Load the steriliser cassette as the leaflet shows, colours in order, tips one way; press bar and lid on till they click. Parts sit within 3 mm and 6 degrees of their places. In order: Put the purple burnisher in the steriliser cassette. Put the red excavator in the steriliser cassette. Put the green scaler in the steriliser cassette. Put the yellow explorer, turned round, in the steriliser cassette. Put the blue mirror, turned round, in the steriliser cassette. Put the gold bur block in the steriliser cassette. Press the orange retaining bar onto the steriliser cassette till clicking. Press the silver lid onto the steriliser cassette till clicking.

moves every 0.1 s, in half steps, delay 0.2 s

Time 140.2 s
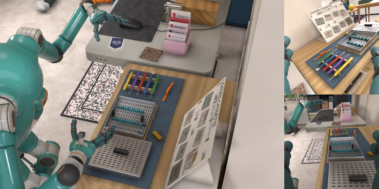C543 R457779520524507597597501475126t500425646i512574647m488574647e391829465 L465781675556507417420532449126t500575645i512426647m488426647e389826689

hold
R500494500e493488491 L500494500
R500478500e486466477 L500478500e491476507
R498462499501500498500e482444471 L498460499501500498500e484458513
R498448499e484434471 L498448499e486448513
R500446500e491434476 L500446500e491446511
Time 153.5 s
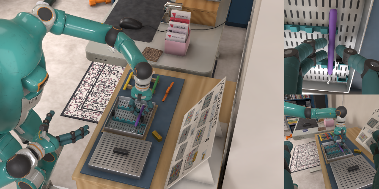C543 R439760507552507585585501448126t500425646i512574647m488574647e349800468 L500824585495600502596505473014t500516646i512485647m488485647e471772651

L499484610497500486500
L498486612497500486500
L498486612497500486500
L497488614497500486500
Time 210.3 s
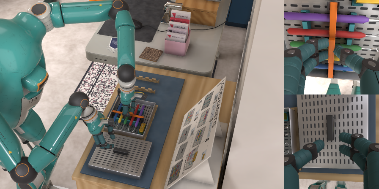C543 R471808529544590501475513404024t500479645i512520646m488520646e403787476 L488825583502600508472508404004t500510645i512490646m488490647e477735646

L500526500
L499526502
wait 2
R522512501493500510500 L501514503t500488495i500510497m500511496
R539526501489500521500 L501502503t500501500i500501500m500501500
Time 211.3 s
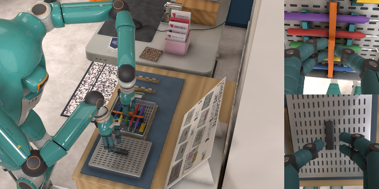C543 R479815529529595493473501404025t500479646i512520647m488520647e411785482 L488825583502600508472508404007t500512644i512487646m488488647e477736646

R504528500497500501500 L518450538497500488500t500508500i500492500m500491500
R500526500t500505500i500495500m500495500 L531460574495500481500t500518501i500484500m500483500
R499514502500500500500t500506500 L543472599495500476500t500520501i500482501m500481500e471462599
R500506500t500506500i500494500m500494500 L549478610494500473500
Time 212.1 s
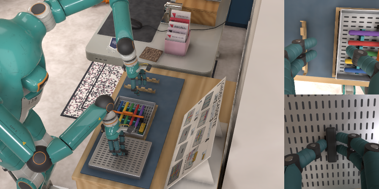C543 R481822530524597490474496404013t500484646i512515647m488514647e414785487 L501811613528596501473509404048t500533645i512468647m488467646e467725674

Rt500521489i500484492m500485492 L535488576495500481500
Rt500527485i500479490m500479490 L522492551497500486500
Rm500480491 L511496524
L503498508501500498500
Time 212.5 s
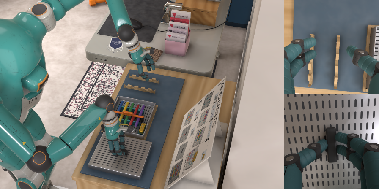C543 R481823530524597490474496404011t500486645i512514646m488513646e414785487 L510808632543590497474509404050t500534645i512467647m488467646e454724693

hold
hold
R500474500
R500450500e516474494
R502432505500496500500
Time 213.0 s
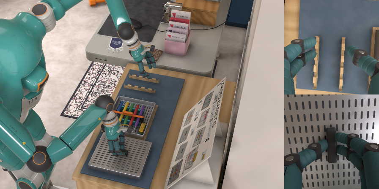C543 R481823529523597489474496404010t500487645i512514646m488513646e414785487 L511808634545589497474509404050t500534645i512467647m488467646e452724695

R502432512499490502500
R504454530501474503500
R507484549501458503500e522472509
R508498558500452504500e523466508
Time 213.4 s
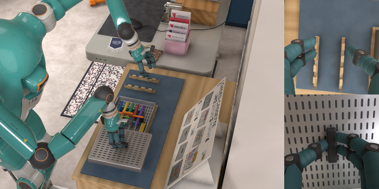C543 R481810530524597490477496403010t500487645i512514646m488513646e418779486 L511808634545589497474510404050t500534645i512467647m488467646e452724695

R508498558500450504500e522472514
R509500560501448503500e521486522
R510500559502450501500e519490526 Le502494496
R510498559502450501500
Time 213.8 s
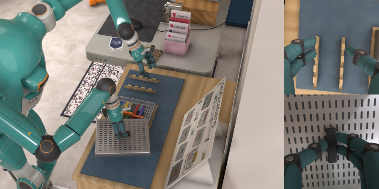C543 R483808541523597497506495400010t500487645i512514646m488513646e423773489 L511808634545589497474510404050t500534645i512467647m488467646e452724695

R508498558502450501500
R507500560502450501500
R509500560502448501500
R510498559503448499500
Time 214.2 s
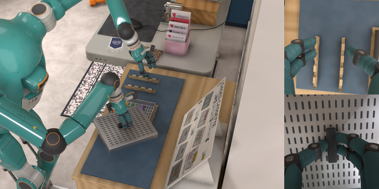C543 R485808555521598507547496412010t500487645i512514646m488513646e427771495 L511807634545589497475510404050t500534645i512467647m488467646e452723695

R510498559503450499500
R510498559503450499500
R508500558503450497500
R509500556503450497500
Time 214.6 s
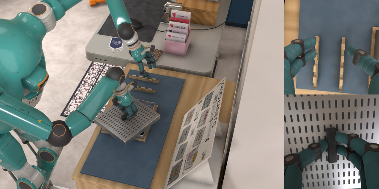C543 R487808567517597515574497433010t500487645i512514646m488513646e431769503 L511808634545589497475510404050t500534645i512467647m488467646e452723695

R507504551502456496500
R505512535502472496500
R502520516501486498500
R501516503
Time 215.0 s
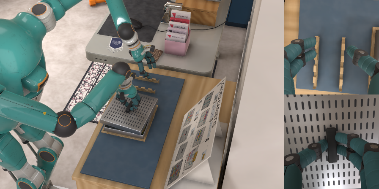C543 R488809580512597522593497464010t500487645i512514646m488513646e434767512 L511808634545589497475510404050t500534645i512467647m488467646e452723695

hold
hold
hold
R498510499499500497500
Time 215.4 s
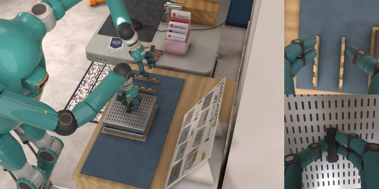C543 R489812583510597523596496474010t500487645i512514646m488513646e434768514 L511808634545589497474510404050t500534645i512467647m488467646e452723695

R496520498498500495500
R496520500
R498514499
R500514500
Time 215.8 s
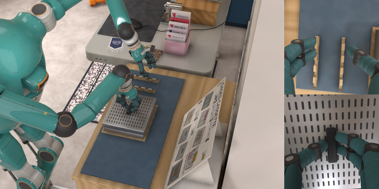C543 R489814583512597523596494474010t500487645i512514646m488513646e434770513 L511808634545589497474509404050t500534645i512467647m488467646e452723695

R500514500
R498514499
R498518499
R498522499
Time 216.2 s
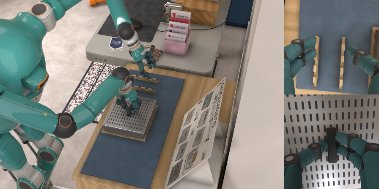C543 R489817583513596523596493474010t500487645i512514646m488514646e433771513 L511808634545589497475509404050t500534645i512467647m488467646e452723695

R498526499
R496528498
hold
hold
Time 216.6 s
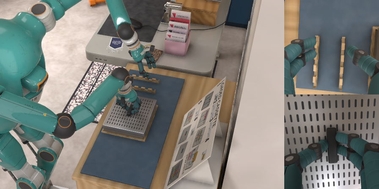C543 R489818583514596523596492474010t500487645i512514646m488514646e433771513 L511808634545589497475510404050t500534645i512467647m488467646e452723695

R499512497t500513494i500489496m500489496
R499500497t500499500i500499500m500499500
R498498499t500498500i500501500m500501500
R497494497t500498500i500502500m500502500
R495476491t500497500i500503500m500503500
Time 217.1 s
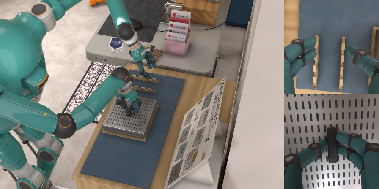C543 R489818583513596523596493474011t500486645i512515646m488514646e433771513 L511808634545589497474510404050t500534645i512467647m488467646e452723695

R493458482498500499500t500501500i500499500m500499500
R488458451495502491500t500491500i500508500m500508500
R484468419491502485500t500483500i500515500m500516500
R482482394488504482500i500515500m500515500
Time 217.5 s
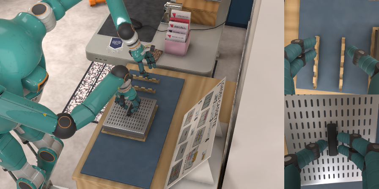C543 R488813581513597522596493474017t500484645i512517647m488517646e433770511 L511807634545589497474509404050t500534645i512467647m488467646e452723695

R482490384487504479500t500489500
R481494381485504478500i500505500
R483494382485504478500m500502500
R483494388487504479500t500499500e439490413
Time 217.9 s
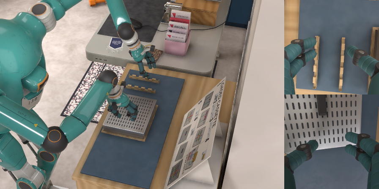C543 R485808563525596515594480472044t500469645i512530647m488530646e426770492 L511808634545589497474509404050t500534645i512467647m488467646e452723695

R483496397487504479500e440486422
R486496420489502485500
R492498449493502491500
R498498475
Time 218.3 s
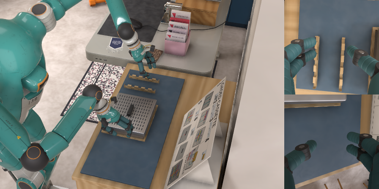C543 R481806535543590503587459473049t500466645i512533647m488533646e413768473 L511808634545589497474509404050t500534645i512467647m488467646e452723695

hold
hold
hold
hold
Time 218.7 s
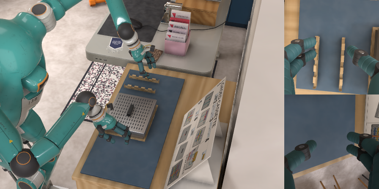C543 R480806528547588501585455473049t500466645i512533647m488533646e409767468 L511808634545589497474509404050t500534645i512467647m488467646e452723695

hold
hold
hold
hold
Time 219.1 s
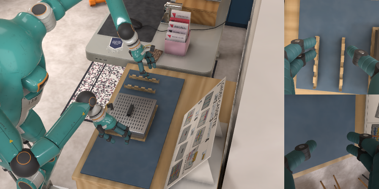C543 R480806528547588500585455473049t500466645i512533647m488533646e409767469 L511808634545589497475510404050t500534645i512467647m488467646e452723695

hold
hold
hold
hold
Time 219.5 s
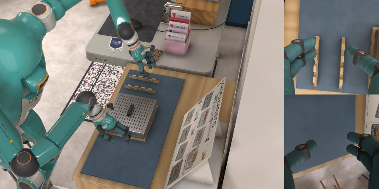C543 R480806528547588500585455473049t500466645i512533647m488533646e409767469 L511808634545589497474510404050t500534645i512467647m488467646e452723695

done
